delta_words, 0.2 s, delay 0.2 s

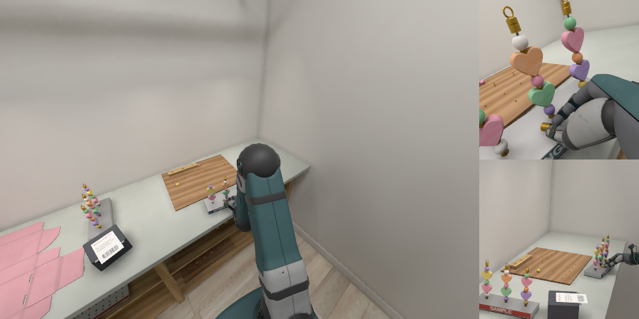R -72 677 572, -71 55 43, 53 2 84, 0, tips 16 45 123, 15 64 126, 6 44 72. Base. Camera 717, 0 57 82, 100 0 0

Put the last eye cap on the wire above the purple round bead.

R left 1 down 2 near 2 tipaway 0t500501499i501493498m500500495 B500500500
